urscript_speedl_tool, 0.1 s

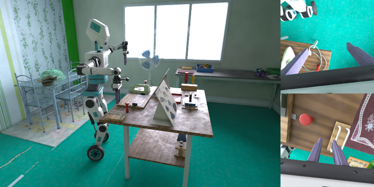R -189 543 1391, 0 100 0, -13 0 -99, 32. L -199 370 2365, 0 100 0, -2 0 100, 128. Base. Camera 679, 0 32 95, 100 0 0

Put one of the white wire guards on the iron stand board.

speedl(in_tool([-0.030, 0.099, 0.005, -0.01, 0.02, 0.41]), a=5) # right
rq_move(191) # right
speedl(in_tool([0.000, 0.000, 0.000, 0.00, 0.00, 0.00]), a=5) # left
rq_move(0) # left
set_base([0.000, 0.000, 0.00])
